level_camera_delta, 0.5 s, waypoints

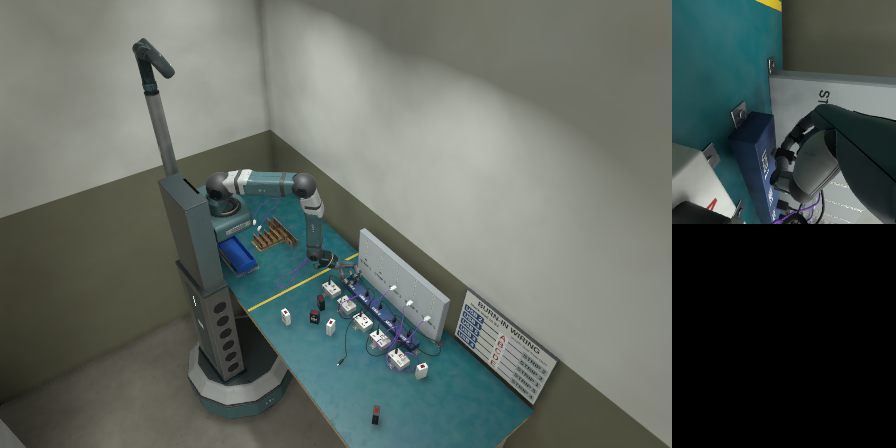R 108 1574 1448, 47 66 -59, 80 -5 59, 4, tips 16 33 107, 18 59 109, 6 45 62. Base. Camera 1617, 1 65 76, 100 -1 0

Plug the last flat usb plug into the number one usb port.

R496502501500500500496t505527482i507473477m500500500 B500500500
